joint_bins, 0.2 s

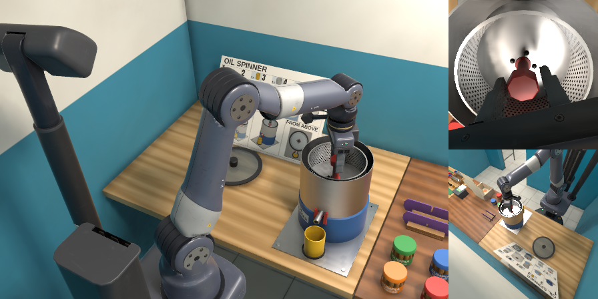R joints 27 29 76 0 75 -148, 478 -213 224, 0 0 -100, 85 52 0, 45. Torso joints 474. Base. Camera -459 -487 1065, 64 43 -63, 51 -86 -7

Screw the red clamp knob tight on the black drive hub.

128 128 127 128 129 129 11 128 128 128 128
